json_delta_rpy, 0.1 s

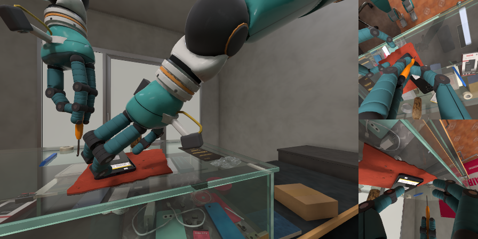R 426 -22 47, 50 46 -74, -71 71 -3, 55, tips 0 -36 137, 12 36 139, -12 36 139. L 476 67 127, -6 -5 -100, 49 87 -7, 0, tips 0 -8 136, 12 -23 156, -12 -14 155. Base. Head -22 0. Camera 192 -35 113, 92 -38 0, -38 -92 0

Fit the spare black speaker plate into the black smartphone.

{"right": {"position": {"x": -0.3, "y": 0.1, "z": 1.5}, "rotation": {"roll": -2.6, "pitch": 0.9, "yaw": 3.3}, "grip": 0.39, "thumb": {"thumb_x": 0.0, "thumb_y": 6.4, "thumb_z": -0.3}, "index": {"index_x": 0.0, "index_y": -4.3, "index_z": -0.3}, "middle": {"middle_x": 0.0, "middle_y": -4.5, "middle_z": -0.3}}, "left": {"position": {"x": 3.0, "y": 12.3, "z": 0.7}}}
